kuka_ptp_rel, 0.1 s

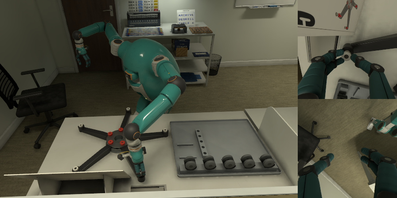R joints 115 138 -85 130 108 -88 -94, 284 -472 192, 1 0 -100, -35 94 0, 67, tips 0 -43 145, 12 41 147, -12 42 147. L joints 108 88 -101 69 -75 72 -116, 538 552 67, -3 10 -99, -48 -87 -7, 14, tips 0 16 145, 12 -16 146, -12 -15 146. Torso joints 377. Base. Camera 878 1037 872, -53 -63 -56, -75 66 -3

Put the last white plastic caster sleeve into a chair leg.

R: PTP_REL {A1 -0.01, A2 -0.05, A3 -0.04, A4 -0.07, A5 -0.02, A6 0.03, A7 -0.03}
L: PTP_REL {A1 -0.41, A2 0.68, A3 0.13, A4 0.66, A5 0.37, A6 -1.12, A7 -0.22}
L: GRIP(0.5)
